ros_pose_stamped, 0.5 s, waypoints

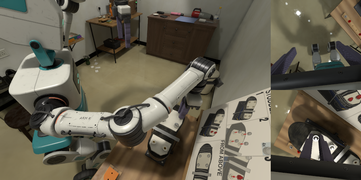R 576 -336 171, 0 0 -100, -48 -88 0, 18. L 433 81 387, 0 0 -100, 0 -100 0, 128. Base. Camera 251 -575 660, 25 67 -70, 93 -36 0
right_pose: {position: {x: 0.5760, y: -0.3355, z: 0.1711}, orientation: {x: -0.969, y: 0.246, z: 0.002, w: 0.001}}
right_gripper: {position: 0.0181}
left_pose: {position: {x: 0.4326, y: 0.0808, z: 0.3868}, orientation: {x: 1.000, y: 0.001, z: 0.000, w: 0.001}}
left_gripper: {position: 0.1280}
base: {forward: 0.0000, left: 0.0000, turn_left: 0.000}

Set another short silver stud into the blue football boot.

right_pose: {position: {x: 0.5760, y: -0.3355, z: 0.1711}, orientation: {x: -0.800, y: 0.600, z: 0.001, w: 0.001}}
right_gripper: {position: 0.0103}
left_pose: {position: {x: 0.4328, y: 0.0807, z: 0.3866}, orientation: {x: 1.000, y: 0.001, z: 0.000, w: 0.001}}
